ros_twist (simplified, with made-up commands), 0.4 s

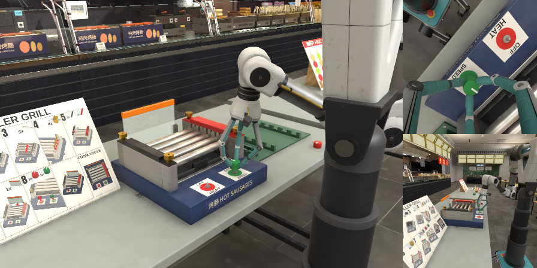R 342 -143 873, 17 0 -99, 98 6 17, 24, tips 0 -17 198, 17 9 199, -17 9 199. Base. Camera -140 641 1326, 57 -73 -37, -80 -61 -2

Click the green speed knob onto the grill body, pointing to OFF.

twist: {linear: {x: 0.001, y: 0.000, z: -0.022}, angular: {x: 0.00, y: 0.00, z: 0.00}}
gripper: {position: 0.010}
thumb: {thumb_x: 0.000, thumb_y: 0.000, thumb_z: 0.000}
index: {index_x: 0.000, index_y: 0.000, index_z: 0.000}
middle: {middle_x: 0.000, middle_y: 0.000, middle_z: 0.000}
cmd_vel: {linear: {x: 0.000, y: 0.000}, angular: {z: 0.000}}
